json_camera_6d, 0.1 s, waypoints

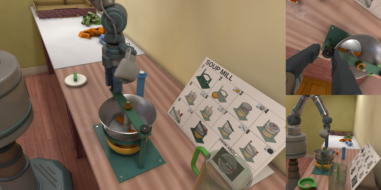R -93 -22 752, -4 83 56, 60 47 -65, 39. Camera 1413, 8 -80 -60
{"arm": {"position": [-0.093, -0.022, 0.752], "rotation": [0.800, -0.309, 0.515, 0.599, 0.467, -0.650], "gripper": 0.039}}

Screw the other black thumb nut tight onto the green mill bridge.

{"arm": {"position": [-0.086, -0.028, 0.761], "rotation": [0.180, -0.580, 0.794, 0.984, 0.120, -0.135], "gripper": 0.039}}
